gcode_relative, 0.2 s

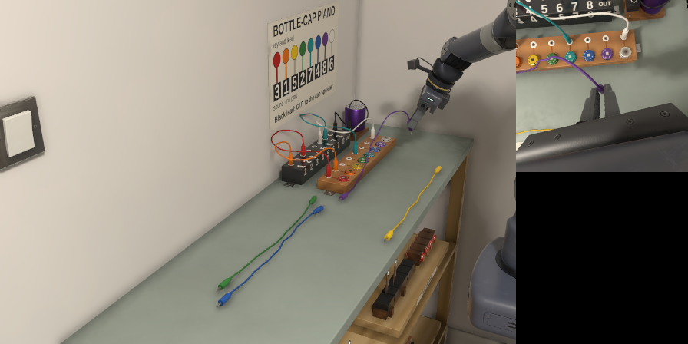R 433 -344 935, 45 -5 -89, 16 -98 13, 11. Base. Camera 30 1211 1467, 46 -80 -40, -87 -49 -2

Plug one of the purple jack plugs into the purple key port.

G91 G1 X47.3 Y-10.3 Z-3.8 A3.3 B-4.4 C-3.8 S0.3
